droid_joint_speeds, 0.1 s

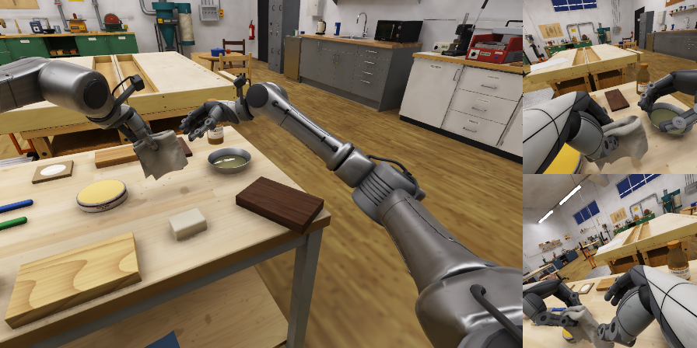R joints 60 48 -27 82 90 -53 48, 810 -177 173, -3 86 -51, 100 5 3, 40, tips 14 22 134, 25 79 136, 7 79 135, -11 79 131. L joints 101 31 -83 54 -86 49 -123, 801 -81 158, 1 -45 -90, -100 -2 0, 0, tips 17 -43 132, 24 -59 134, 7 -60 134, -11 -56 132. Torso joints 577. Camera 137 -42 448, 75 -39 -53, -46 -89 0

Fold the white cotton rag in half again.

[0.11, 0.17, -0.08, -0.08, 0.04, -0.38, -0.39, 0.61, 0.000, 0.000, 0.000, 0.000, 0.000, 0.000, 0.000, 0.000, 0.000, 0.000, 0.000, 0.000, 0.21, -0.30, -0.15, -0.41, -0.07, 0.37, -0.32, 1.00, 0.000, 0.000, 0.000, 0.000, 0.000, 0.000, 0.000, 0.000, 0.000, 0.000, 0.000, 0.000, 0.001]
